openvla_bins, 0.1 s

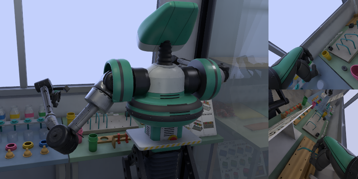R 191 16 1710, 10 93 36, -94 20 -26, 0, tips 18 37 106, 19 53 107, 7 45 62, -10 42 56, -22 42 51. L -414 79 1398, -6 81 58, -2 58 -81, 6, tips 18 -32 106, 18 -63 108, 7 -43 74, -10 -40 66, -21 -39 60. Base. Camera 724, 6 -95 -31

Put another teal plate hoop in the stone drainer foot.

110 129 119 128 128 128 0 128 128 128 128 128 128 128 128 128 128 128 128 128 128 128 128 128 128 128 128 128 17 128 128 128 128 128 128 128 128 128 128 128 128 128 128 128 128 128 128
